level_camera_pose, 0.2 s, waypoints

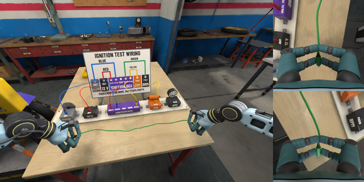R 293 512 323, -34 89 31, 26 -23 94, 0, tips 19 -5 108, 19 7 108, -19 11 108, -19 -11 108. L -273 486 236, 37 89 27, 29 17 -94, 0, tips 19 5 108, 19 -6 108, -19 -11 107, -19 12 107. Base. Camera 594, 0 65 76, 100 0 0
R573628331466589531526477594000t500500500i500500500m500500500r500500500 L432621309537589527529517406000t500500500i500500500m500500500r500500500 B500500500

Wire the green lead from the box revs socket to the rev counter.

R573623332459580543541474587000t500507495i500488490m500487490r500513490 L434615312547580537534522408000t500492494i500512491m500512491r500488491
